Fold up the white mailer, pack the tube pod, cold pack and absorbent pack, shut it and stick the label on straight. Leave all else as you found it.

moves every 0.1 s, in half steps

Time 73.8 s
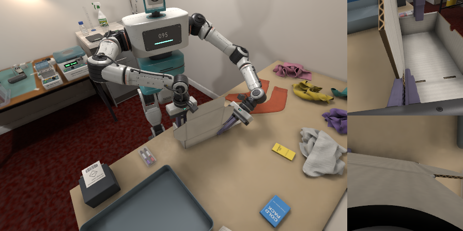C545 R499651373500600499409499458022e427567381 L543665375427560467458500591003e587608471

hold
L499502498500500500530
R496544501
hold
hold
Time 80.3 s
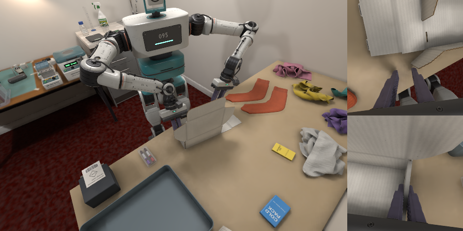C545 R496664369518590460409500459009e418569381 L546664426472595486414469461033e604584499

L478504455e490510440
L524502463
L537500466500500500500
L530500462500500498500
L519500457
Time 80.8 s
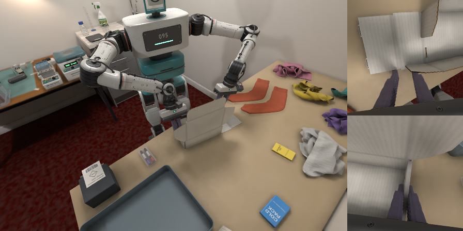C545 R496664369518590460409501459009e418569381 L550664415473596488413471460033e603585489

L511502455500500498500
L502502453
L489500452501500496500
L478500455
L471500462
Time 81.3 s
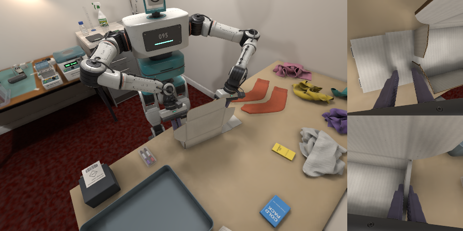C545 R496664368518590460408500460009e418569381 L549664404475596489412473460033e599587477

L468500471499498498500
L466502479
L464502487500500498500
L463502493
L463502499500500498500
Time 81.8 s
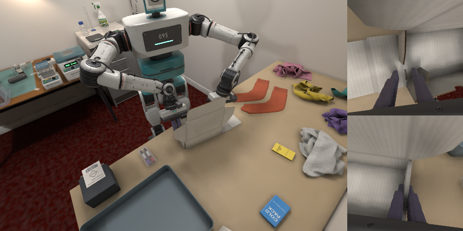C545 R496664368518590460409500459009e418569381 L538665399477597489412475460032e595589469

L465502508e493496486
L470500511
L477500511500500500500
L485502511
L489502510
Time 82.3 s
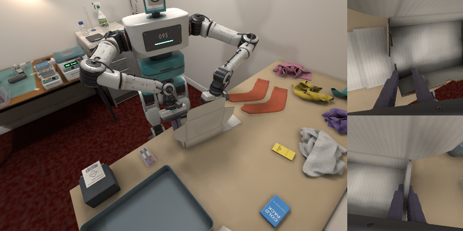C545 R496664368518590460409500458009e418569381 L532665401478597489412475460032e593589466

hold
hold
hold
L537500493500500502513
L576500486499500506500
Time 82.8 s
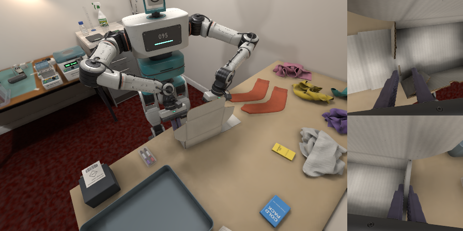C545 R496664368519590460409500458009e418569381 L534665401478597489412475460033e594589468

L588494493494500517500
L579488506489500528500
L568484509484500537500
L558480506480500545500
L560478507480500545500
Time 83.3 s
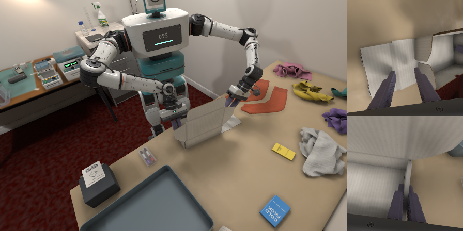C545 R496664369518590460409500459009e418569381 L557660403447582476426442465045e602590490

L567480511481500541500
R498512501 L575488521487500526500
L583496531493502511500e504494526
R498512501505500495500 L580502533e504490517
R496512501510500486500 L569506530500500500500e503494511
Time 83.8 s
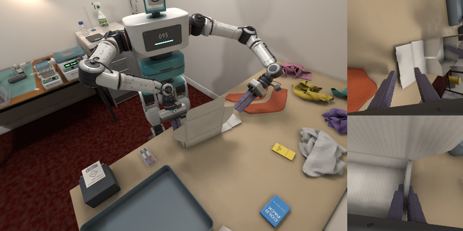C545 R496664368521590462409504459009e417569381 L578658410435569470437428472045e603590500

R496512501514500479500 L537506516
R494512500514500477500 L506504501
R496512501513500483500 L478504490
R498512501508500494500 L465502485
R500512502503500505500 L474494487
